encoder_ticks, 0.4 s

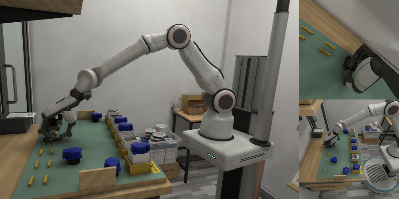R joints 21 34 89 13 24 -33, 754 -212 24, 0 0 -100, 99 -16 0, 0, tips 25 51 155, 26 81 156, 9 61 97, -14 57 87, -30 57 78. Torso joints 471. Base. Camera 829 684 380, -48 -85 -19, -87 48 5
2283,2440,3062,2192,2322,1674,0,25,51,155,26,81,156,9,61,97,-14,57,87,-30,57,78,471,0,0,2048

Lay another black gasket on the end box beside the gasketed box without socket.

2283,2428,3058,2174,2341,1682,0,24,54,153,26,79,155,9,62,92,-14,58,83,-30,59,74,471,0,0,2048
